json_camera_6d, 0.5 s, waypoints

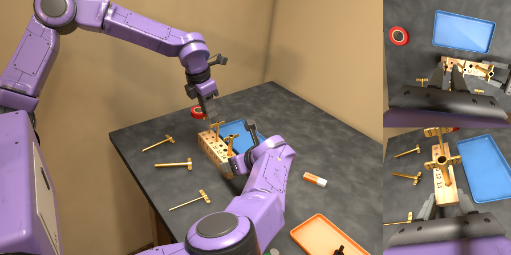R 119 105 903, -32 20 93, 89 -27 36, 50. L 52 -49 959, 24 73 65, 46 50 -73, 22. Camera 658, -1 -81 -59
{"right": {"position": [0.119, 0.105, 0.903], "rotation": [-0.322, -0.942, 0.091, 0.891, -0.270, 0.364], "gripper": 0.050}, "left": {"position": [0.052, -0.049, 0.959], "rotation": [0.857, -0.471, 0.209, 0.455, 0.503, -0.735], "gripper": 0.022}}

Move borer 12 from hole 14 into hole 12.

{"right": {"position": [0.119, 0.105, 0.903], "rotation": [-0.326, -0.940, 0.097, 0.890, -0.271, 0.366], "gripper": 0.042}, "left": {"position": [0.070, 0.003, 0.869], "rotation": [0.769, -0.639, 0.024, 0.454, 0.518, -0.725], "gripper": 0.022}}
